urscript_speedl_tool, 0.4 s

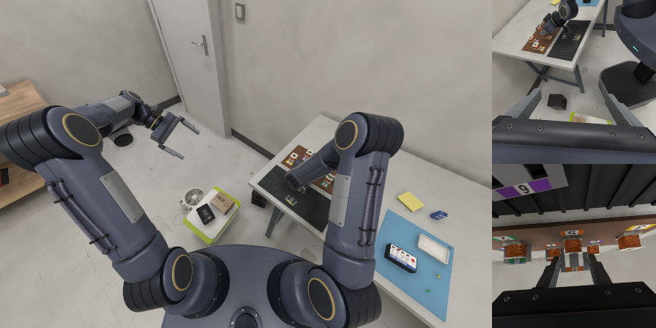R 320 637 490, 57 49 66, -76 0 65, 47. L -222 455 456, 73 67 -13, -39 25 -88, 110. Camera 688, 0 79 62, 100 0 0

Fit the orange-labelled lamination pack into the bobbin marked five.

speedl(in_tool([0.005, 0.011, 0.004, 0.00, 0.00, 0.00]), a=5) # right
rq_move(169) # right
speedl(in_tool([0.001, -0.001, 0.001, 0.00, 0.00, 0.00]), a=5) # left
rq_move(0) # left
